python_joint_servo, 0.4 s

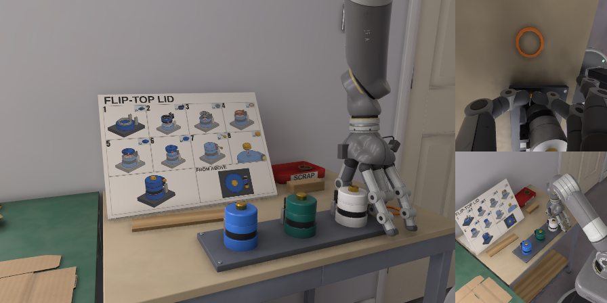R joints 4 45 -35 103 15 56 122, 505 -271 19, -10 2 -99, -98 17 10, 2, tips 0 -14 158, 30 95 176, 0 11 160, -30 104 173. Torso joints 658. Base. Camera 93 319 303, 84 -50 -22, -51 -86 0
arm.servo_j([0.063, 0.782, -0.609, 1.795, 0.259, 0.982, 2.123])
arm.gripper.move(0.002)
arm.move_thumb(0.000, -0.014, 0.158)
arm.move_index(0.030, 0.095, 0.176)
arm.move_middle(0.000, 0.011, 0.160)
arm.move_ring(-0.030, 0.104, 0.173)
torso.move(0.658)
base.move(0.000, 0.000, 0.000)

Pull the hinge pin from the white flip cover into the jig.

arm.servo_j([0.063, 0.784, -0.608, 1.794, 0.260, 0.981, 2.123])
arm.gripper.move(0.012)
arm.move_thumb(0.000, -0.020, 0.158)
arm.move_middle(0.000, 0.017, 0.160)
arm.move_ring(-0.030, 0.105, 0.173)
